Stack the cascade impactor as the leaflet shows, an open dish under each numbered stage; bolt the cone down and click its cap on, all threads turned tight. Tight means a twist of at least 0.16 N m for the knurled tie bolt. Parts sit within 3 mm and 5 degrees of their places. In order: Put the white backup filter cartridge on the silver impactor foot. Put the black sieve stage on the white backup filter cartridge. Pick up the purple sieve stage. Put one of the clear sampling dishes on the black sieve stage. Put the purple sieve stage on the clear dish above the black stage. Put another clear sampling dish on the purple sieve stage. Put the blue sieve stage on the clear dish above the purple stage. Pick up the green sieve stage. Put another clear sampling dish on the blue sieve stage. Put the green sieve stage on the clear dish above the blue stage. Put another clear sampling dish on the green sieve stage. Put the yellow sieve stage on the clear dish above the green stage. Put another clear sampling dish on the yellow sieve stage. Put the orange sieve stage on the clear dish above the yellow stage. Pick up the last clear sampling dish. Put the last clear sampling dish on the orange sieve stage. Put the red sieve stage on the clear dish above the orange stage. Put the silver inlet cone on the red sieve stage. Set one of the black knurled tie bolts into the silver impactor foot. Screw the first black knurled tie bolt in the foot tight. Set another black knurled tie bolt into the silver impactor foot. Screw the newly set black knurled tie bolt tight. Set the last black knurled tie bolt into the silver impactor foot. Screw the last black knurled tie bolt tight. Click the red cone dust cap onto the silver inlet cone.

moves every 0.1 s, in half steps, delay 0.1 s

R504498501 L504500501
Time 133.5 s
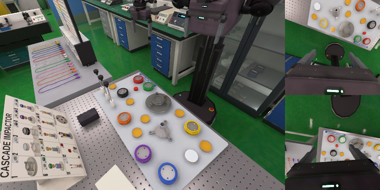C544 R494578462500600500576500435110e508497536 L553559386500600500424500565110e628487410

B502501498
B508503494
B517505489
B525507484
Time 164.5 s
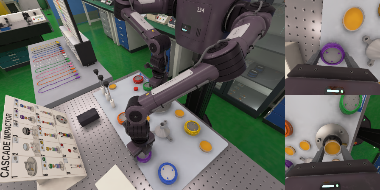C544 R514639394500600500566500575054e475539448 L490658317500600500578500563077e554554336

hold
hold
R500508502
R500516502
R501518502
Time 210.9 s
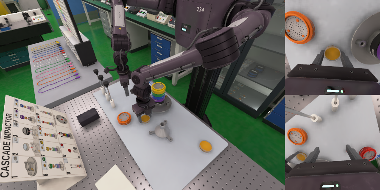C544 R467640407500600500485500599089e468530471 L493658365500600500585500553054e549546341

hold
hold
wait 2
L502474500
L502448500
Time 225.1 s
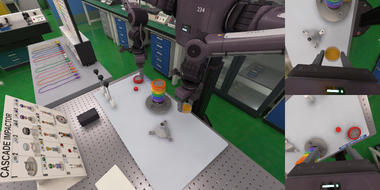C544 R488619424501600500485500599092e470520489 L539623356500600500586500552054e598531320

R478518600 L447462582e409448536
R486530593 L448468580e412466538
R490548582e515552582 L448472580e416478541
R494568560e507568555 L448474578e419484544
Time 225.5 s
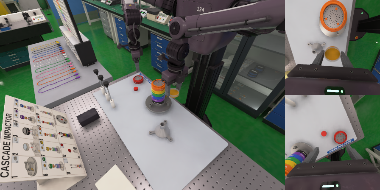C544 R482625445500600500485500599092e472526511 L528615374500600500586500552054e579520327

R495582538e498568526 L449476576e425488548
R498580518e493560504 L455482567e435492546
R501566504500500502500e493550496 L465490551e452496538
R504546499e494534492 L480504530
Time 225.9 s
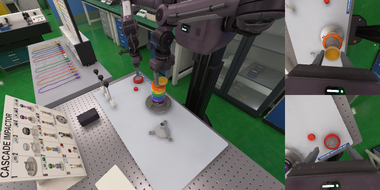C544 R481641454501600500485500599092e473540520 L516610390501600500586500552054e562517338

R504528499 L495516513
R502512499 L501514502
R504504499 L504506501
L502502500
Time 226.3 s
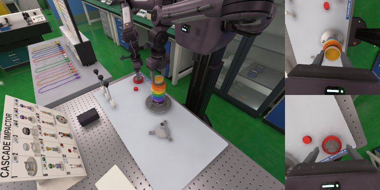C544 R481649454500600500485500599092e472545519 L513612395500600500586500552054e557518341

hold
hold
L504498499
hold
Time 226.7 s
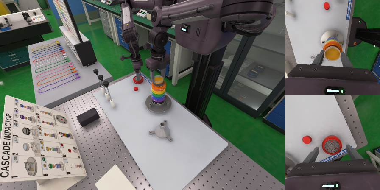C544 R481649454500600500485500599092e472545519 L513613395500600500586500552054e557518341

hold
R503498497 L504498499
R503496495 L507500496
hold
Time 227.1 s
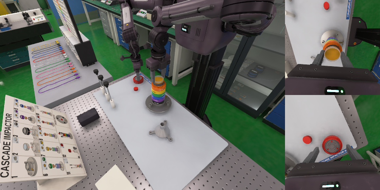C544 R481649454500600500485500599092e472545518 L513613395500600500586500552054e557518341

hold
hold
hold
R504516499 L502508500
R507532498 L502516499
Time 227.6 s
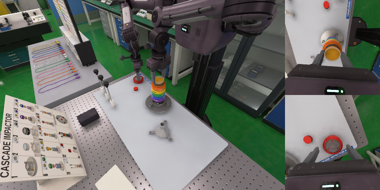C544 R481649454500600500485500599092e472545518 L514613394500600500586500552054e558518340

R505534497 L502518499
R503526497 L502514499500500500512
R504518501 L504510501
R504512501500500500460 L504504501
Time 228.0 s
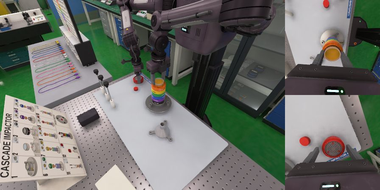C544 R482656453500600500485500599092e470547515 L513617394500600500586500552054e557520341

R502506500500500500460
R502502499500500500460
R502500499
hold
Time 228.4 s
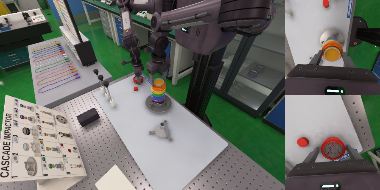C544 R482658453500600500485500599092e470548515 L514617394500600500586500552066e556520341

R502498500500500500460
R502498500500500500490
R502498500500500502490
R502498499500500502490
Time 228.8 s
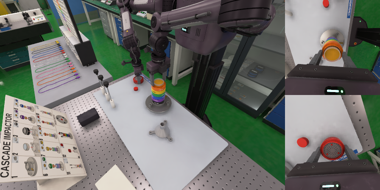C544 R482658453500600500485500599076e470548515 L514617394500600500586500552066e556520341

hold
hold
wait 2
R504472499 L502476499
R505444497 L504454491500500502484
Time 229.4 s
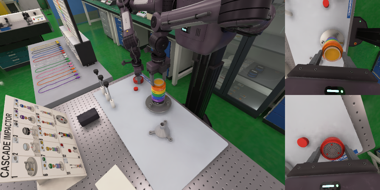C544 R482658453500600500485500599076e470548515 L514617394500600500586500552066e556520341

R509422490 L505464462
R515408479 L507488430e544494470
R522406462 L505512411e545504466
R527414449 L502530406e539516468
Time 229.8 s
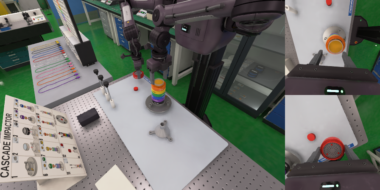C544 R483642451500600499485501599076e471543517 L514611386500600500586500551066e564517336

R533424440e483454434 L502538408e536522470
R539434433e487434417 L503538410500500500500e533522473
R542440428e494428406 L505536411e532520477
R545444425e500440405 L505538411e528522480
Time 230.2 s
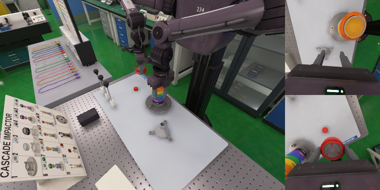C544 R490626438499600500485500599076e468532504 L514618366500600500586500551050e572521329

R546450421e511442406 L505548419e516526483
R545456418e517450405 L504558433e507530487
R545462418e518466408 L503560455e497530495
R547466417e522480411 L502554476
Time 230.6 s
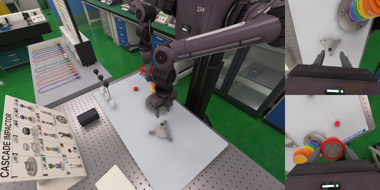C544 R499615421499600500485500599076e470519483 L514629348500600501586500551050e577527326

R547472417e526486412 L500542490
R546478421 L502528499
R542486430 L501512502
R532494444 L501502504
